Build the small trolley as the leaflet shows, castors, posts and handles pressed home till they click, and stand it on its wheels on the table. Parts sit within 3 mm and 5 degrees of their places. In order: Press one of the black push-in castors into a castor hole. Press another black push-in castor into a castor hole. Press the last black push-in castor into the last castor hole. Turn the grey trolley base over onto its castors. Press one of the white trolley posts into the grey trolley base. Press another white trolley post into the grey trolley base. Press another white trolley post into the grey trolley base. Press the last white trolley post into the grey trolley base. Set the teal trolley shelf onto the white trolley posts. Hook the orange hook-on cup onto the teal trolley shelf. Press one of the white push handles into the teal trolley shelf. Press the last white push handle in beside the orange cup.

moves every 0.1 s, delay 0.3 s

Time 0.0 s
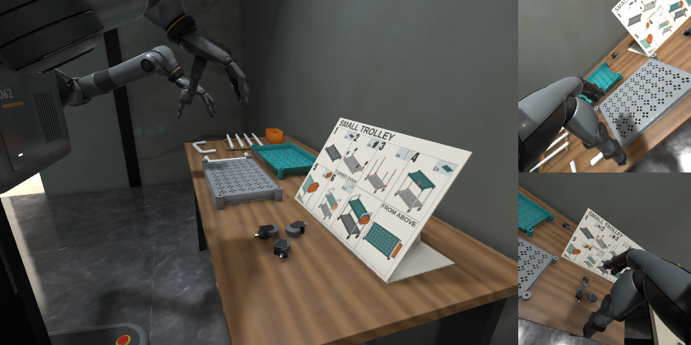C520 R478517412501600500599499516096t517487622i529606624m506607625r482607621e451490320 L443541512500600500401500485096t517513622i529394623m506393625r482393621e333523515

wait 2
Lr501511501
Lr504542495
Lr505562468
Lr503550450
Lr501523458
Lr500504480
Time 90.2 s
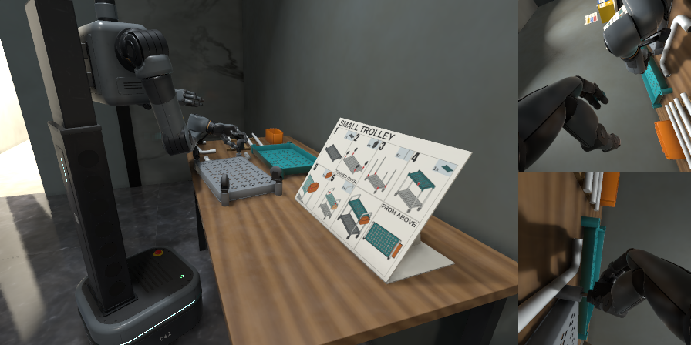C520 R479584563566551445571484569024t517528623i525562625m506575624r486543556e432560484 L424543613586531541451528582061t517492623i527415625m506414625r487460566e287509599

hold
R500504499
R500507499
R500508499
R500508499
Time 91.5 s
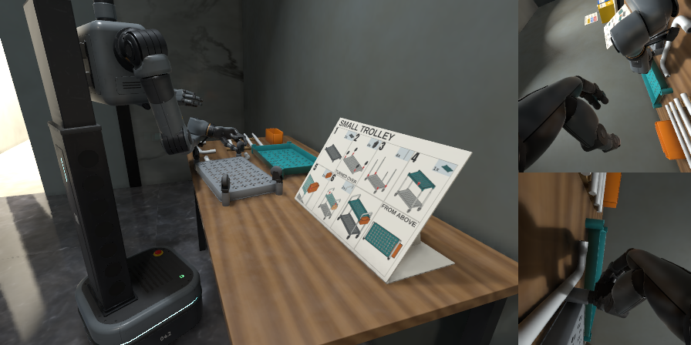C520 R479587564566551445570482569024t513528623i525561625m506575624r486543557e431560484 L423543613586531541451528582061t517492623i527415625m506414625r487460566e287509599

R501508497
R501505497
R502502497
R502499497
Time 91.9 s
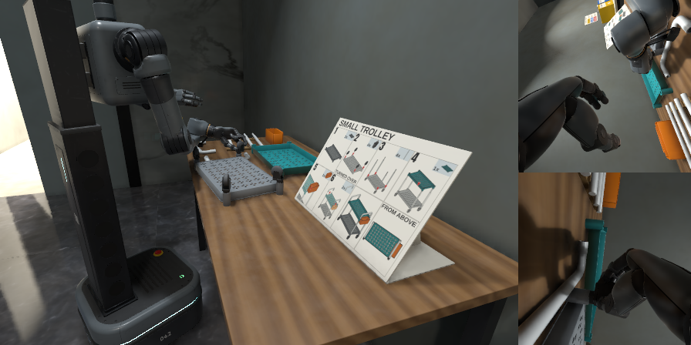C520 R479588564567551446570482569023t512528623i525561625m506575624r486543557e431560484 L423543613586531541451528582061t517492623i527415625m506414625r487460566e287509599

R501496498
R500494499
Rt504532486i498478491
hold
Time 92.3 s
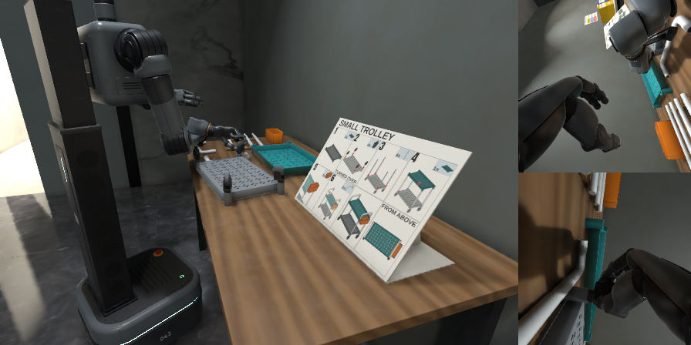C520 R479587563566551445570483569023t515529622i525562625m506575624r486543557e431560484 L424543613586531541451528582061t517492623i527415625m506414625r487460566e287509599

hold
hold
Rt502532486
R500498500501500502500
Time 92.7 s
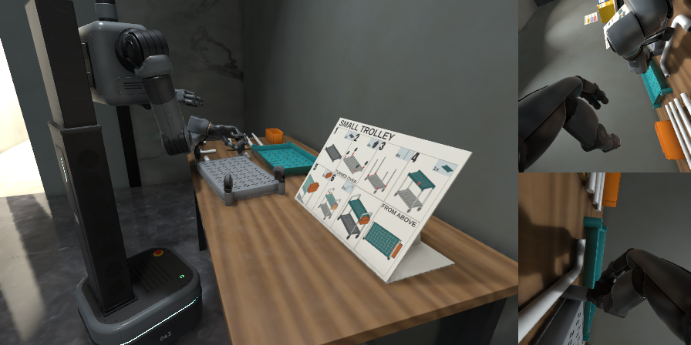C520 R480586563566551445570484569023t516529623i525563625m506575624r486543557e432560483 L424543613586531541451528582061t517492623i527415625m506414625r487460566e287509599

R500496500502500503500
R500494499501500503500
R499492499
R500492500t504527490i499484494m500487496r500500499
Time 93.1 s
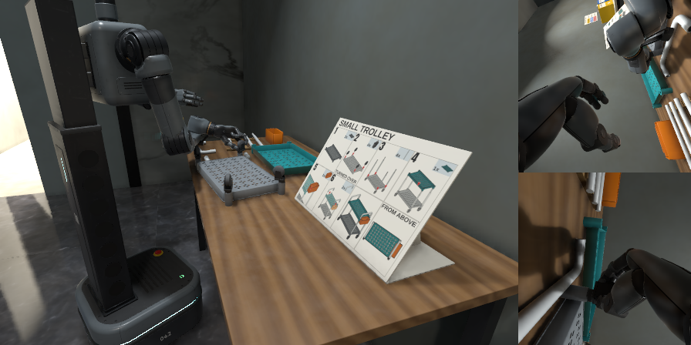C520 R480586563566552446570484569023t515529623i525562625m506575624r486543557e432560483 L424543613586531541451528582061t517492623i527415625m506414625r487460566e287509599

R500493501t504523493i499486495m500489497
R500496500
hold
hold
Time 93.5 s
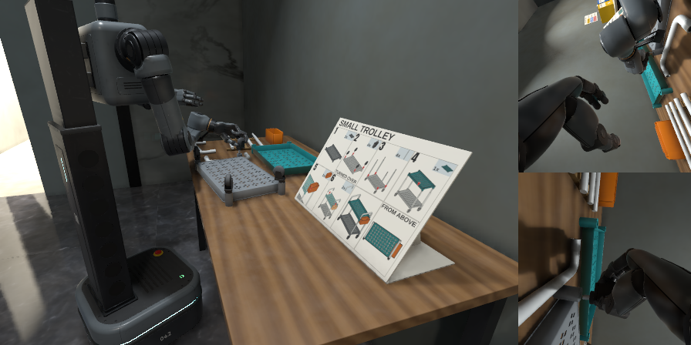C520 R480583563564555446571485569023t512529622i525561625m506575624r486543556e431560483 L424543613586531541451528582061t517492623i527415625m506414625r487460566e287509599

R500500500
R500500500501500499500
R499502499507500497500
R499504498512500496500
R499504498510500497500
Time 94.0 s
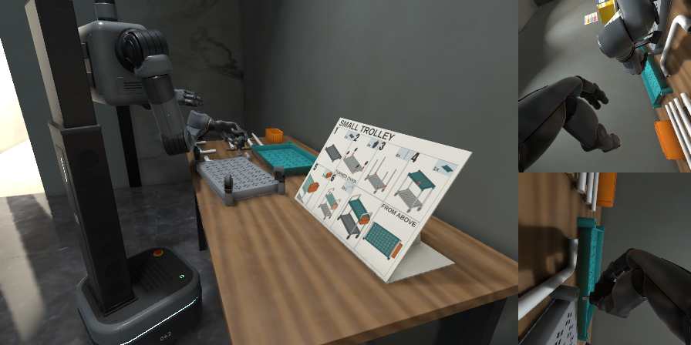C520 R480582563564555446571485569023t512528623i525561625m506575624r486543556e431560483 L424543613586531541451528582061t517492623i527415625m506414625r487460566e287509599

R500504499
R500505500
R500505501t506524492m500490497r500500501
R500504500
